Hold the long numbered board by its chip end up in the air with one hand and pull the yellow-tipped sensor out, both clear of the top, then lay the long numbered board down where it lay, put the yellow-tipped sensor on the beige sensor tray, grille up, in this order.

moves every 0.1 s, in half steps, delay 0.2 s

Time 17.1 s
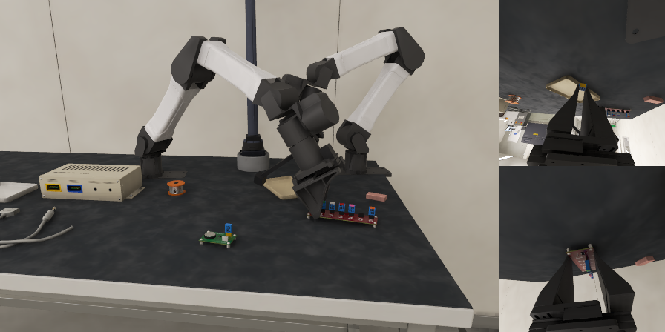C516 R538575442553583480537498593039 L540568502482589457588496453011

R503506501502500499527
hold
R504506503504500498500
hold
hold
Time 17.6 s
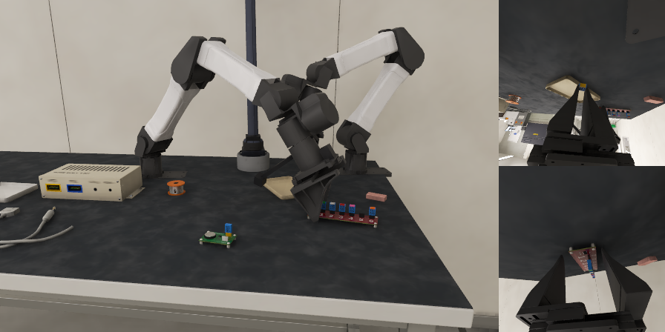C516 R538575441553582479538499593066 L540568502482589457588496453011

hold
R502498508 L482490478
R497486508 L463480458498498501500
R492466511504500498500 L436470434
R487444513 L415468419500504504500
R482426513 L412486423
R479418513504502500500 L420506435
R474418515 L441520453
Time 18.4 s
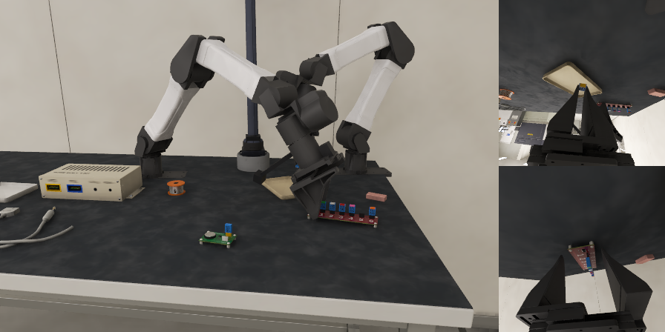C516 R538572441553582480538498593066 L534565495485589457590494457011

R470422517 L459522471
R468432521506502504500 L471514483
R470444521 L480508492
R476460519 L488504495
R481472516506502504500
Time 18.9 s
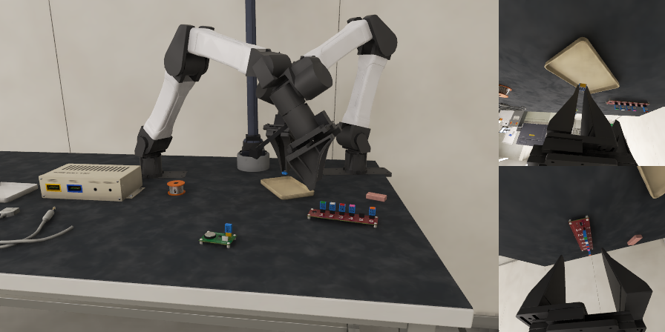C516 R535556441555581478539499592066 L525568486484589457589495455011

R486482512
hold
hold
hold
L497512499
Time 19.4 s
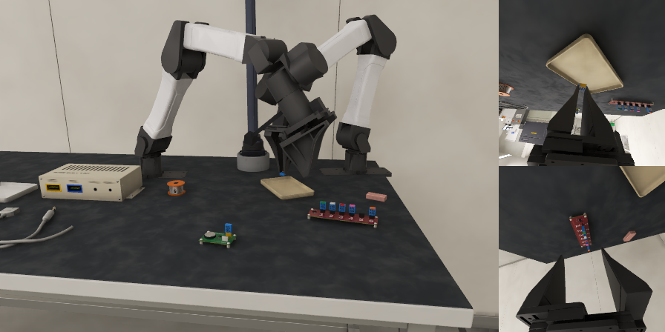C516 R532551443553582479539498592066 L524568485482588457589496455011

L497524499504500503500
L496534500
L493536499
L488530499
L489524496501502506500
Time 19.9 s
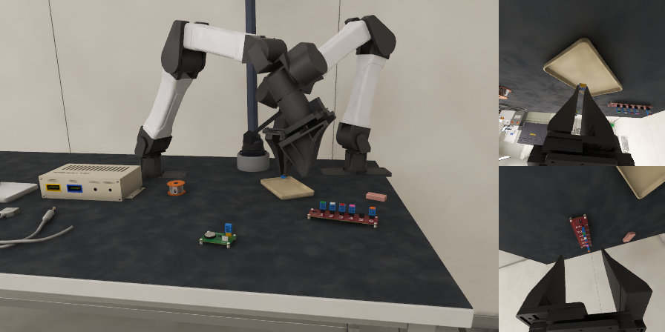C516 R532551443553582480539498592066 L525571486483589458589495455011

L489516496
hold
L490506498
hold
hold
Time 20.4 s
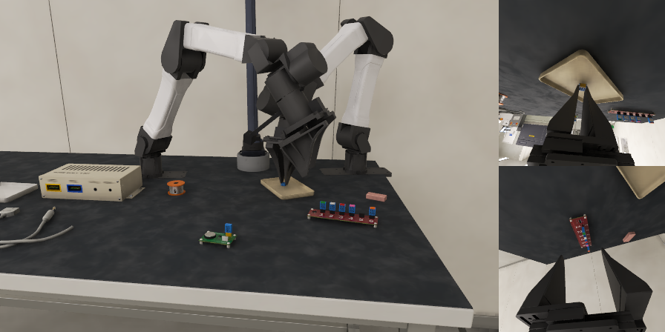C516 R532551443553582480539498592066 L525575486483589459589497455011

hold
hold
L496502500501502502509
hold
hold
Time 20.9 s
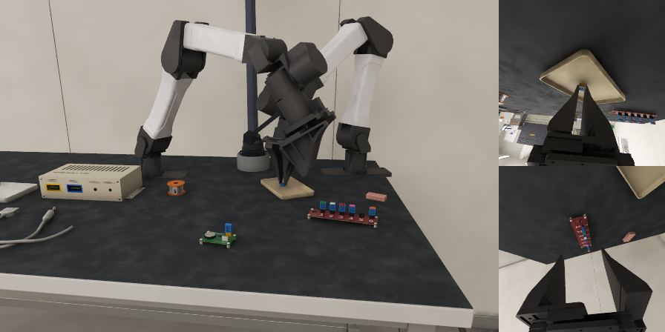C516 R532551443553582480539498592066 L524576485482589458589497455011

hold
L496500502
L498488501
L500470504
L503432510
L512400519
L523392529
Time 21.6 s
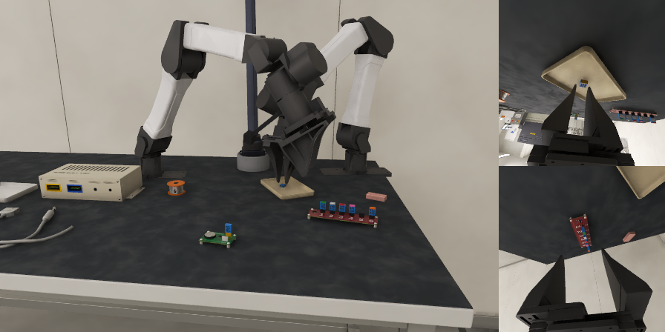C516 R532551443553582480539498592066 L523573485480588458589499455020

L535404538
L545434540507498487500
L544458534506496486500
L537480524
hold
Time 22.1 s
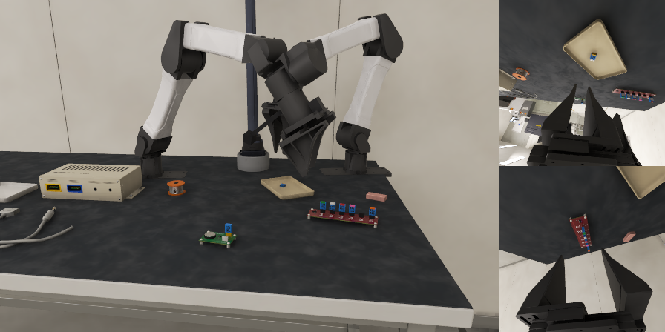C516 R532551443553582480539498592066 L523555488475587457588502453020

hold
L513498503
hold
hold
hold
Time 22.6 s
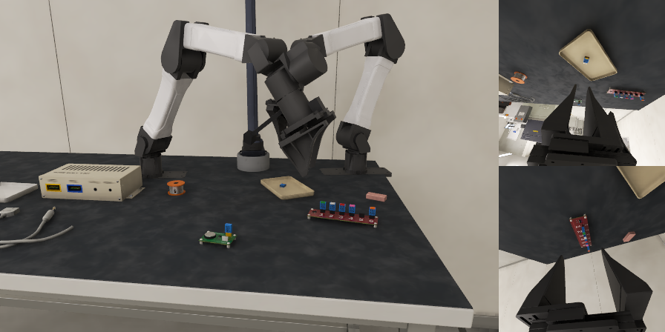C516 R532551443553582480539498592066 L526553491480589459589498454020

hold
hold
hold
hold
hold
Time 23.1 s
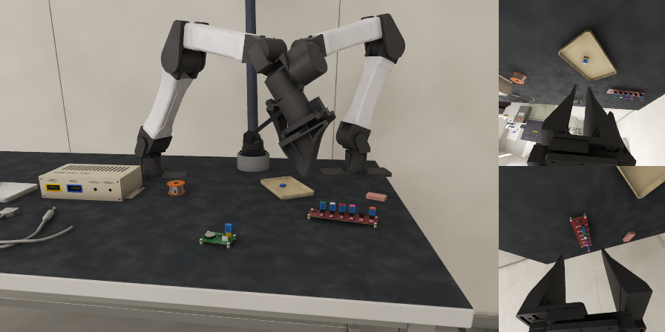C516 R532551443553582480539498592066 L527553491480589459589498454020

hold
hold
hold
hold
hold
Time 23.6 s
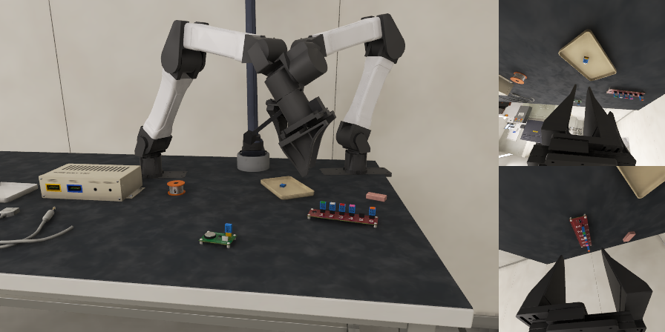C516 R532551443553582480539498592066 L527553491480589459589498454020

done
